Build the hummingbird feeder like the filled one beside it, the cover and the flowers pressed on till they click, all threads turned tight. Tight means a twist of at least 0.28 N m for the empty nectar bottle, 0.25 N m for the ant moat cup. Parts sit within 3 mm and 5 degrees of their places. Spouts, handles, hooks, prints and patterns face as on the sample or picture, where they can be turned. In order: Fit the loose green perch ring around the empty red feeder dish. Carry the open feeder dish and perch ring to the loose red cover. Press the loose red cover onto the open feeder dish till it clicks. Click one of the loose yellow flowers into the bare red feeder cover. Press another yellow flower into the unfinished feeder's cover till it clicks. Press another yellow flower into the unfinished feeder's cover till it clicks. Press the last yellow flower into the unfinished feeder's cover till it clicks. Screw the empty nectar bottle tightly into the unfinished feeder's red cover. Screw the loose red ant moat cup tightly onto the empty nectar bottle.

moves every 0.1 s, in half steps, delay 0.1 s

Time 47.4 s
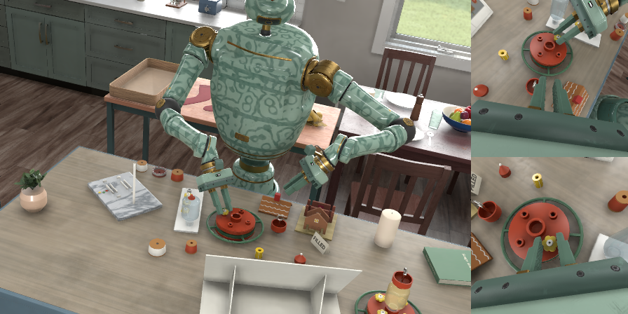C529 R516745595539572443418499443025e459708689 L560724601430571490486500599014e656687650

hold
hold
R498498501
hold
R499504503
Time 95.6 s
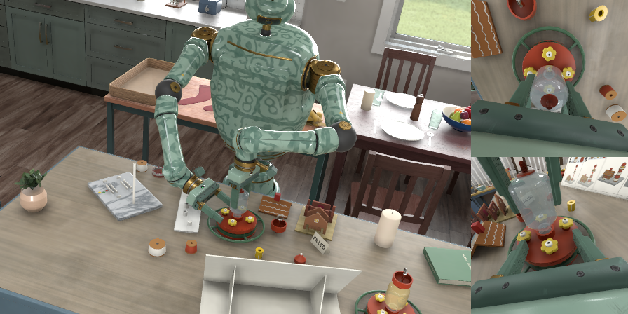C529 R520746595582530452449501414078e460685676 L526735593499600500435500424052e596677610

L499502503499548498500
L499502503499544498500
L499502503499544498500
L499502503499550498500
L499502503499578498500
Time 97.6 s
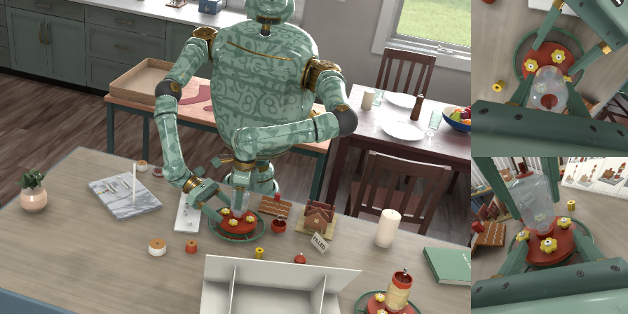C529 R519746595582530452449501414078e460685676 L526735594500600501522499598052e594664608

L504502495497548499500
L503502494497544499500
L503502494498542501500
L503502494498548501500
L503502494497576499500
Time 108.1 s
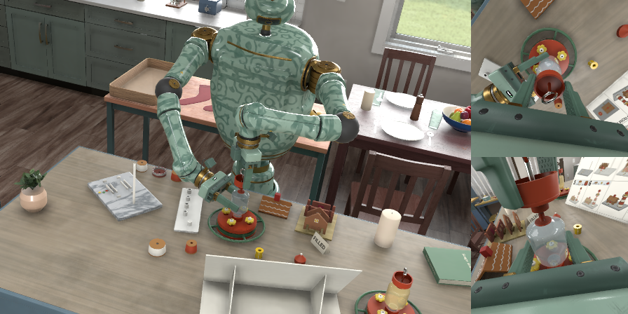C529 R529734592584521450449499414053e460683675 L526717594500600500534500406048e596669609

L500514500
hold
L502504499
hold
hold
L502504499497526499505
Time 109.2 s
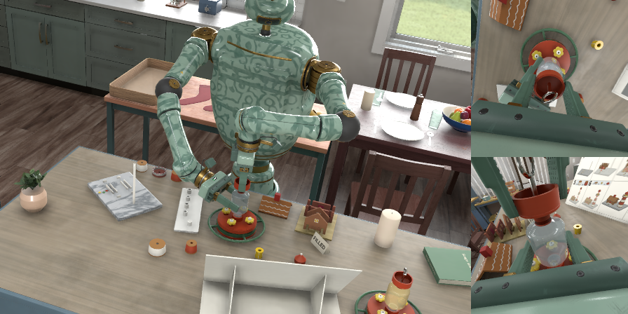C529 R529734592584521450449499414053e460683675 L526719594500600501479501402048e597667609

L500504500499618498500
L500504500500620500500
L500504500500620500500
L500502500500620500500
L500502500499622498500
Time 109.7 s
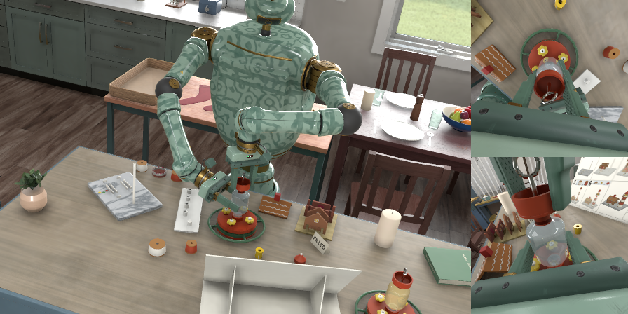C529 R529734592584522450449499414053e460683675 L526719593500600500405500470048e597662608

L500502500499620498500
L501502502500620500500
L503502501500618500500
L503502501499620498500
L503502501499620498500
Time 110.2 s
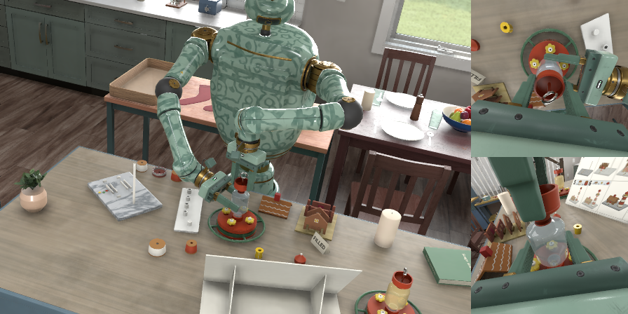C529 R529734592584522450449499414053e460683675 L526719594499600500428499569048e596657608

L503502501499618498500
L503502501499618498500
L503500501499620498500
L503500501499620498500
L502500499499618498500
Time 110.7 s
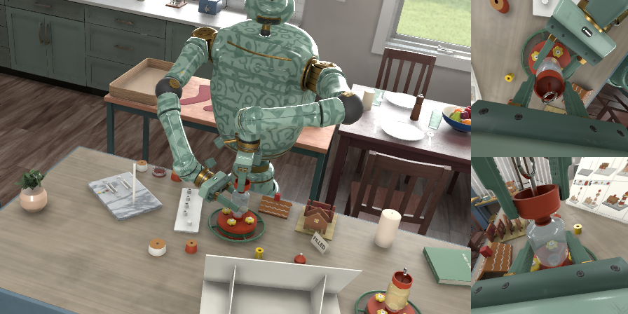C529 R529734592584522450449499414053e460683675 L526719594499600501526500597048e596653609

L503500498499618498500
L503498498499620498500
L503498498498620497500
L503498498496620498500
L503496498497616499500
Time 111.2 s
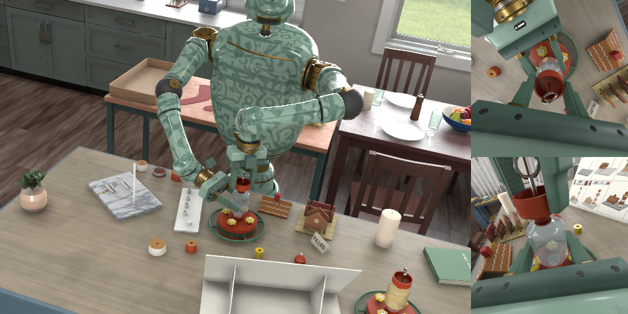C529 R529734592584521450449499414053e460683675 L526719594500600501597500524048e595649609

L503496498497598499500
L501496497497574499500
L501496497497542499500
L501496497497516499500
hold
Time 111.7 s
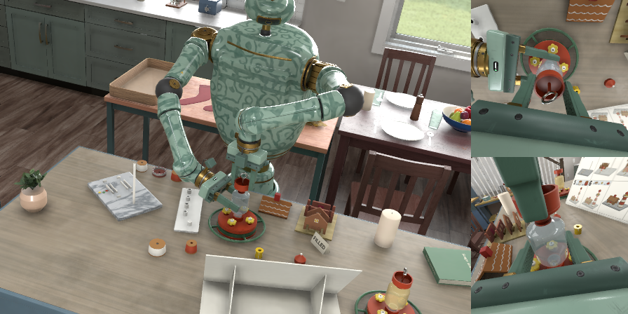C529 R529734592584521450449499414053e460683675 L526719594500600501587501450048e595647610

hold
L499498498497498499512
L500500500497494499500
L500500500497472499500
L499500503498446501500
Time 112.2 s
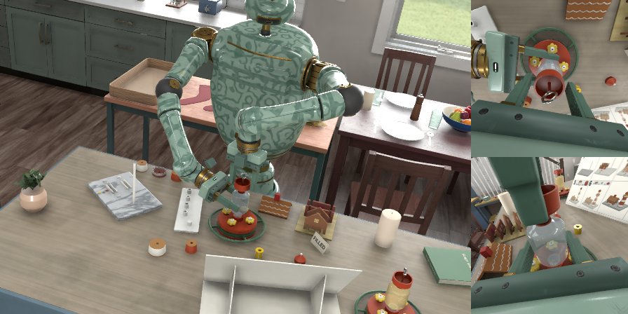C529 R529734592584521450449499414053e460683675 L526719594500600501587501450060e595647610

L499500503498414501500
L499500503500394500500
L500500500500382500500
L500498500501380502500
L500498500499380503500
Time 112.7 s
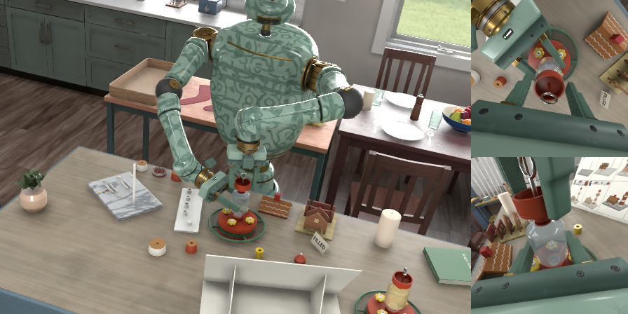C529 R529734592584521450449499414053e460683675 L526720594500600500597500523060e595649609

L501500502498380501500
L501500502500382500500
L498500501501382502500
L500500500499382503500
L500498500498380501500
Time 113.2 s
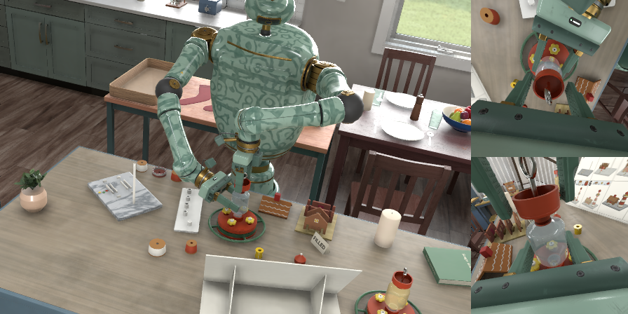C529 R529734592584521450449499414053e460683675 L526720594500600501526499596060e596653609

L501498502500380500500
L499500503500382500500
L501500502500382500500
L500500500498382501500
L500500500498382501500
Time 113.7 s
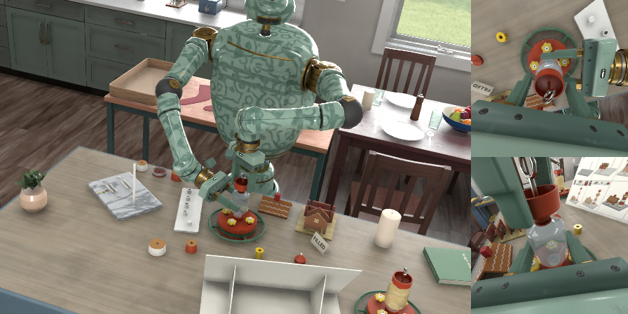C529 R529734592584521450449499414053e460683675 L526720594500600500428500569060e596657608

L499498503499382503500
L499500503501382502500
L501500502500382500500
L500500500500380500500
L500498500500382500500
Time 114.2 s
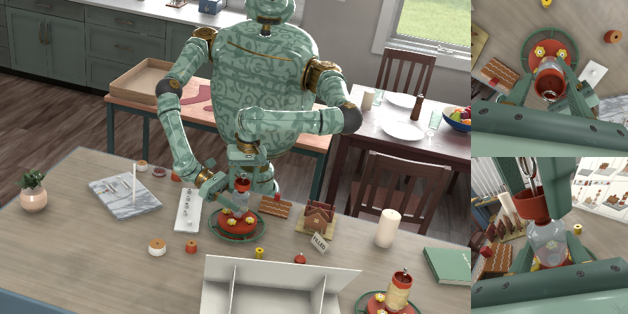C529 R529734592584521450449499414053e460683675 L526720594500600500404500472060e597662608

L500500500501382502500
L501500502500382500500
L501500502498382501500
L498498501498384501500
L500500500500402500500
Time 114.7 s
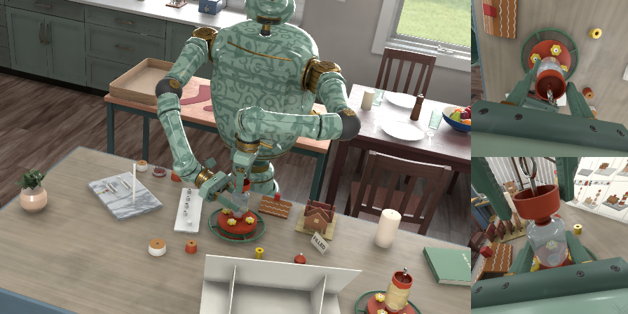C529 R529734592584521450449499414053e460683675 L526720594500600500479500402060e597667609

L500500500500426500485
L501500502500458500500
hold
hold
L499498503500506500495
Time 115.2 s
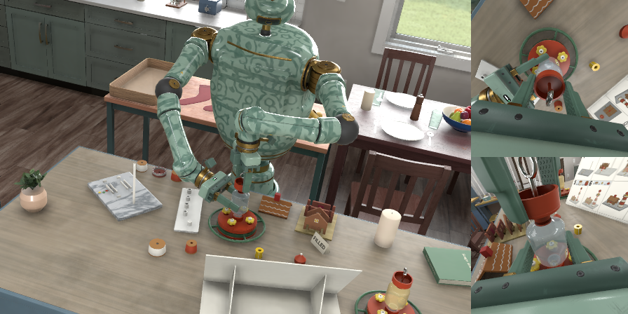C529 R529734592584521450449499414053e460683675 L526720594501600500534500406048e596671609

L499498503500528500500
L499498503500556500500
L499498503500590500500
L499498503500612500500
L499498503502624499500
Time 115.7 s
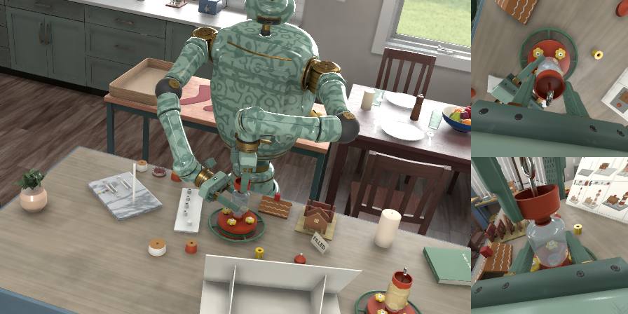C529 R529734592584521450449499414053e460683675 L526720594500600500499500400048e597669609

L499498503502626499500
L499498503500626500500
L499498503500628500500
L499498503501626497500
L499498503499626498500
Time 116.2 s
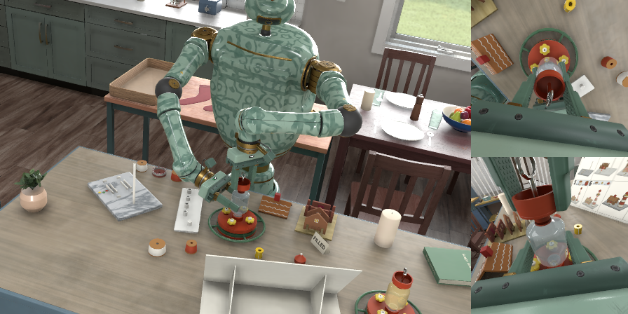C529 R529734592584521450449499414053e460683675 L526720594500600500411499455048e597663608

L502498503499626498500
L502498503499626498500
L501498502499628498500
L501498502499628498500
L501498502499626498500
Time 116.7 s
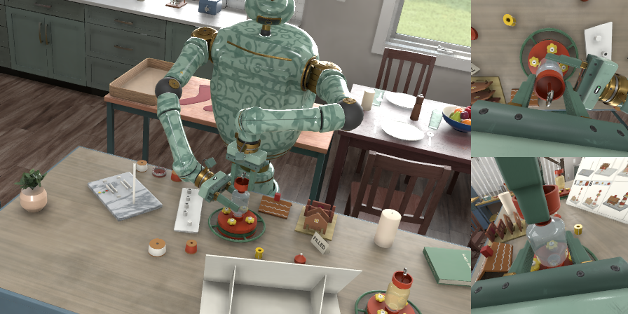C529 R529734592584521450450498414053e460683675 L526720594499600500420499560048e597658608

L501498502499626498500
L501498502499626498500
L503498501497626499500
L503498501497626499500
L502498499497626499500
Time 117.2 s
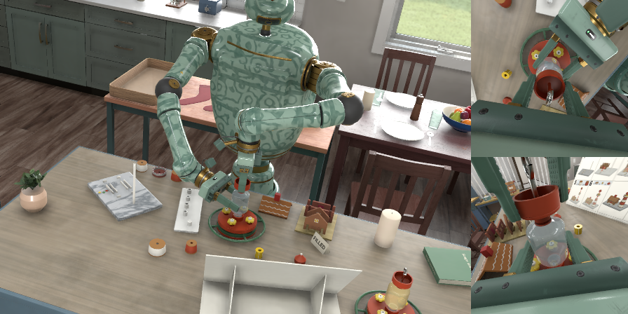C529 R529734592584521451450498414053e460683675 L526720594499600501518499598048e596653609

L500498500497626499500
L500498500497624499500
L500498500497624499500
L502498499497622499500
L502498499498626501500
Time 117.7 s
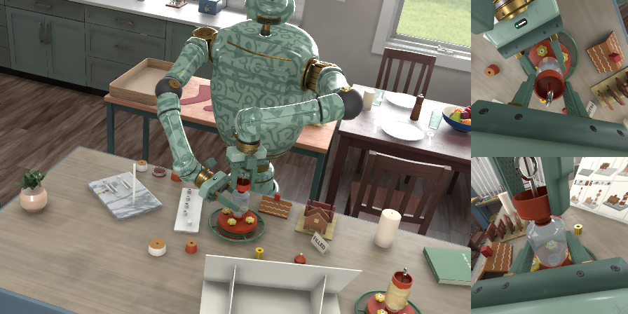C529 R529734592584521450450499414053e460683675 L526720594500600501596499527048e595650609

L500498500498620501500
L500498500497600499500
L500498500498578501500
L500498500498544501500
hold
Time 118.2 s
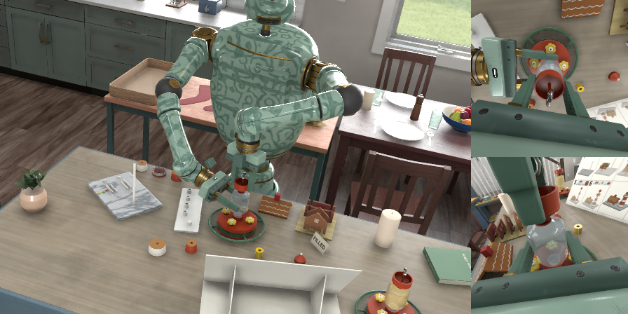C529 R529734592584521450449499414053e460683675 L526720594500600501578500437048e594647610

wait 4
L500496500
hold
hold
L500496500498500501512
L500496500498496501500
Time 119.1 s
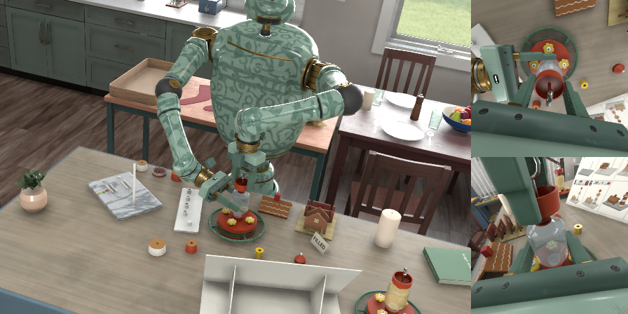C529 R529734592584521450450499414053e460683675 L526720594500600500574500432051e594647610

L500498500498474501500
L499500498500446500500
L500502500500414500500
L500500500498390501500
L501500502499378503500
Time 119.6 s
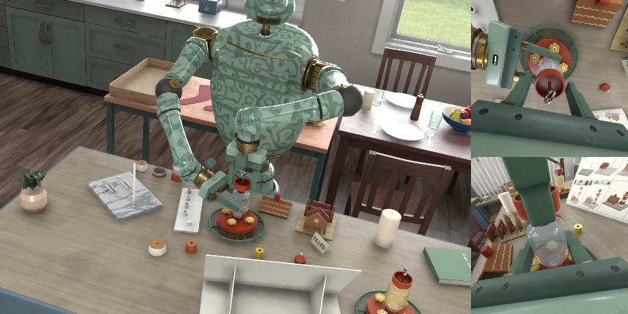C529 R529734592584521450449499414053e460683675 L526720594501600500596499472060e594647610

L500500500499378503500
L501500502501378502500
L500500500501376502500
L500500500500376500500
L500498500500376500500
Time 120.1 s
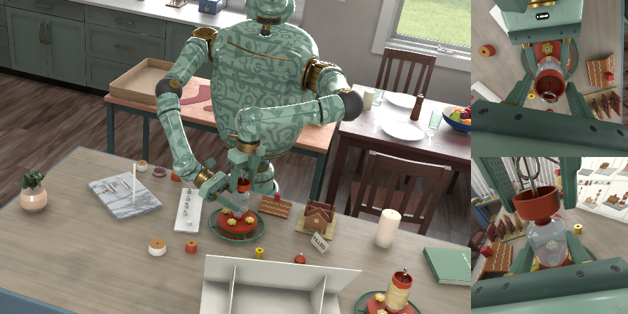C529 R529734592584521450449499414053e460683675 L526720594500600500568500573060e595651609

L501500502498378501500
L501500502499376503500
L500500500499376503500
L500500500500378500500
L500500500500378500500
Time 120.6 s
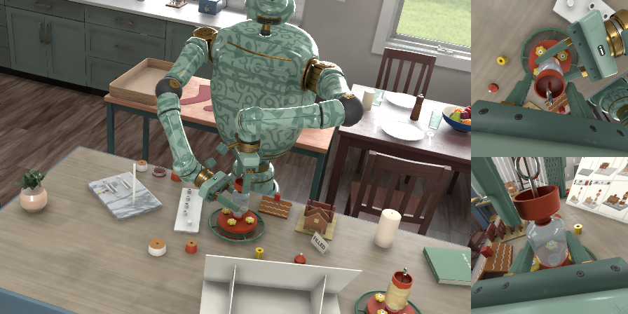C529 R529734592584521450449499414053e460683675 L526720594500600500465500594060e596655609

L499498503498378501500
L499498503498376501500
L500500500501378502500
L500500500501376502500
L500500500500378500500
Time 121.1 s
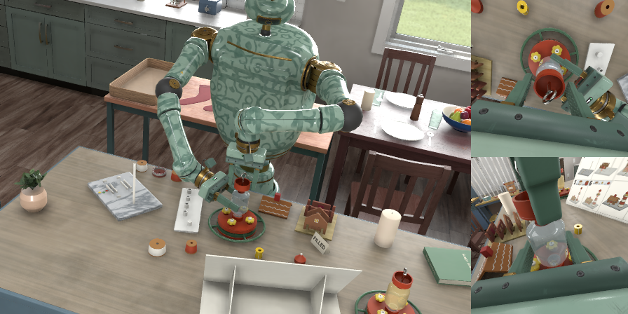C529 R529734592584521450449499414053e460683675 L526720594500600500401500511060e597659608

L501500502500378500500
L500500500498376501500
L501500502498378501500
L500500500501376502500
L500500500501376502500
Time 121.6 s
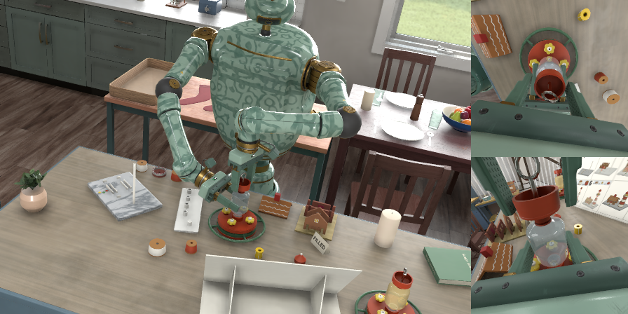C529 R529734592584521450449499414053e460683675 L526720594500600500444500417060e597665608

L501500502500380500500
L499500503500400500500
L500500500500424500485
L500500500500458500500
L500498500500484500500e500494500
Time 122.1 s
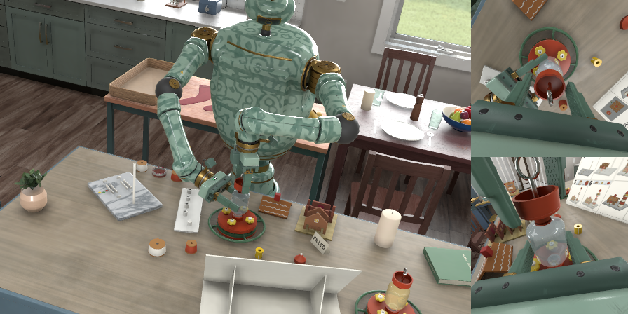C529 R529734592584521450449499414053e460683675 L526720594500600500529500404060e596670609

hold
hold
hold
L501500502500506500495
L501500502500528500500
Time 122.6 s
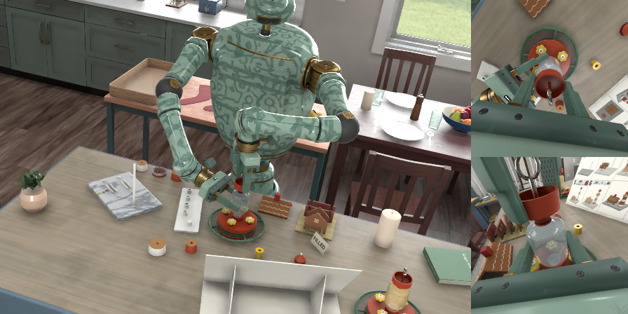C529 R529734592584521450449499414053e461683675 L526720594500600500531500405048e596669609

L501500502500556500500
L500500500500586500500
L500500500500610500500
L500500500499622498500
L501500502499622498500
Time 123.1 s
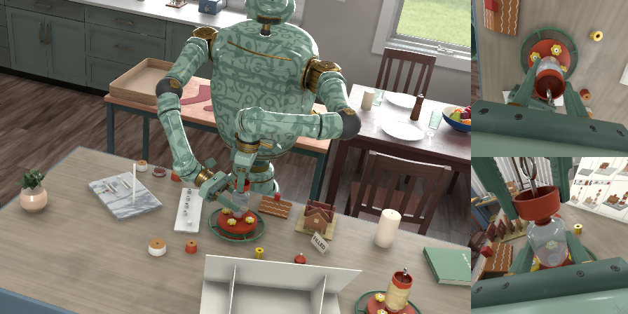C529 R529734592584522450449499414053e461683675 L526720594500600500464500407048e597666609

L500500500499622498500
L500500500499618498500
L500500500499592498500
L500500500499562498500
L500500500499544498500
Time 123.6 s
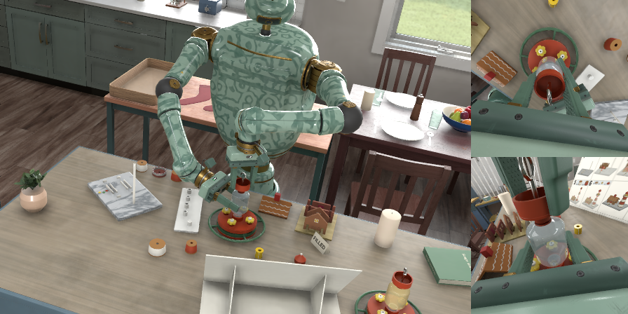C529 R529734592584521450449499414053e460683675 L526720594499600500403500476048e597661608

L500500500499540498500
L500500500499540498500
L500500500499540498500
L500500500499540498500
L500500500499540498500
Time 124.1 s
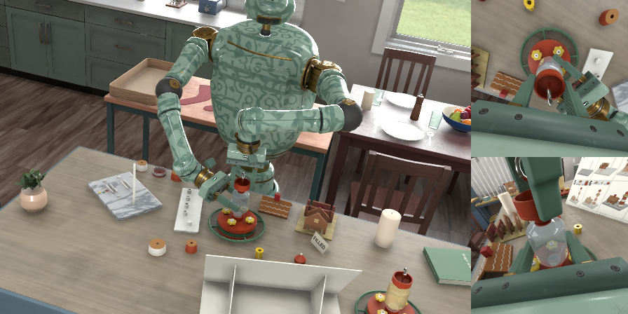C529 R529734592584521450449499414053e460683675 L526720594500600501401499513048e597659608

L500500500499542498500
L500500500499540498500
L500500500499540498500
L500500500497546499500
L500500500497574499500
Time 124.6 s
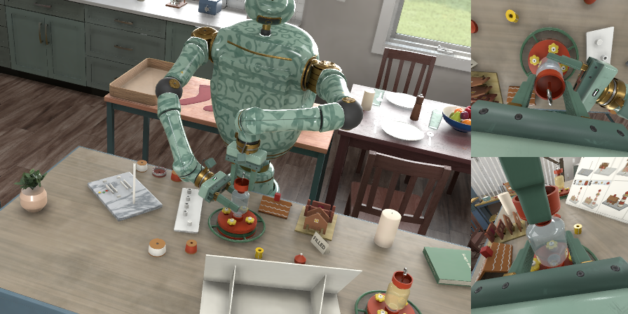C529 R529734592584521450449499414053e460683675 L526720594500600501412499548048e596658608

L500500500499598498500
L500500500499586498500
L500500500497560499500
L500500500497546499500
L500500500497542499500
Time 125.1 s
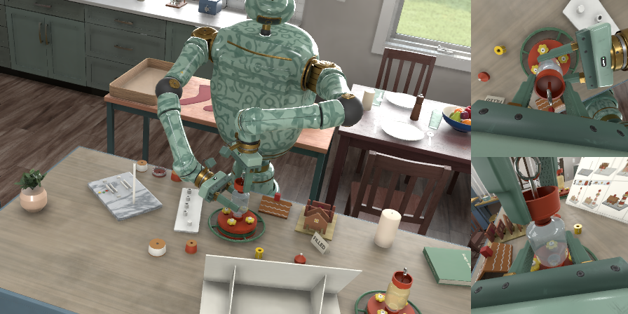C529 R529734592584521450449499414053e460683675 L526720594500600501460499592048e596655609

L500500500497540499500
L500500500497546499500
L500500500497574499500
L500500500497604499500
L500500500497620499500
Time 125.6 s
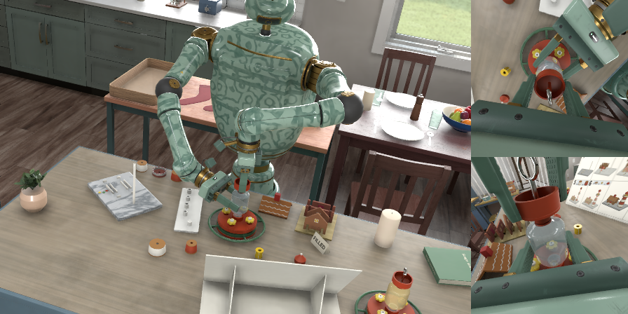C529 R529734592584521450449499414053e460683676 L526720594500600501511499599048e596653609

L500500500497624499500
L500500500497624499500
L500500500497624499500
L500500500497624499500
L500500500498624501500
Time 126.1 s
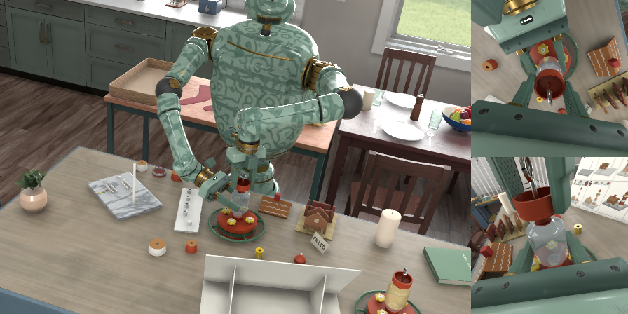C529 R529734592584521450449499414053e460683675 L526720594500600501594499535048e595649609

L500500500500622500500
L500500500500620500500
L500498500498602501500
L500498500498576501500
L500498500500542500500
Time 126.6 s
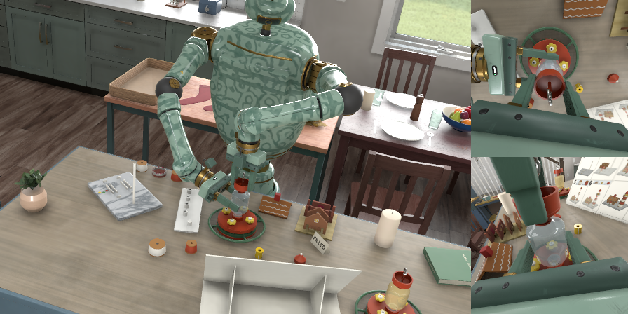C529 R529734592584522450449499414053e460683675 L526720594500600500580500440048e594647610

hold
L500498500498502501500
hold
hold
L500498500498500501512
L500498500498496501500
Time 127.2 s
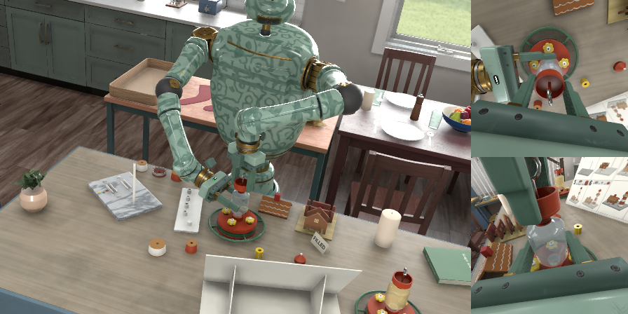C529 R529734592584522450449499414053e460683675 L526720594500600500572500430048e594646610

L501498502500472500500
L501500502500444500500
L500500500498414501500
L500500500499390503500
L501500502499380503500
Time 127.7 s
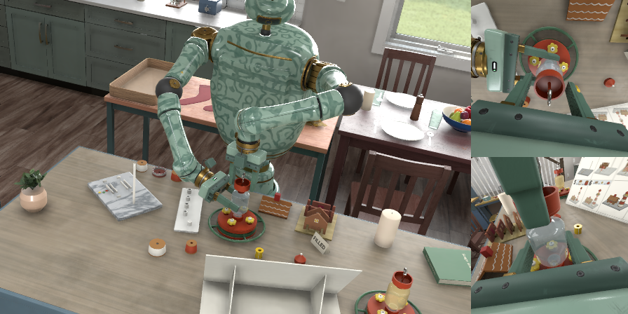C529 R529734592584522450449499414053e460683675 L526720594500600500592500460060e594647610

L501500502501378502500
L500500500500376500500
L500500500500376500500
L500500500498376501500
L500498500499374503500
